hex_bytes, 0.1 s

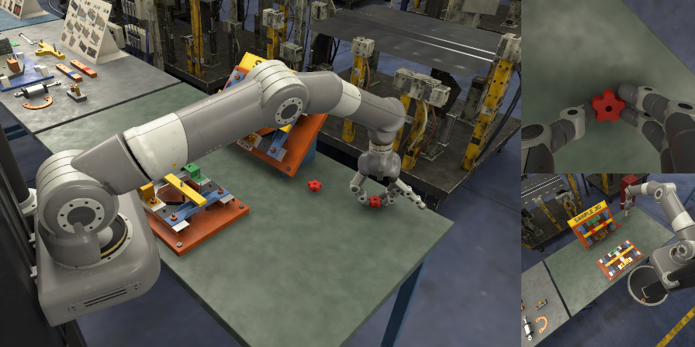R 344 782 918, 10 100 -1, 98 -10 -17, 31, tips 0 -28 176, 30 21 178, 0 26 178, -30 125 157. Base. Camera 812, 1 60 80, 100 -1 0

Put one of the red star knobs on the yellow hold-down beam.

8048037FB800800800CDD800800800800800800800800800800800800800800800
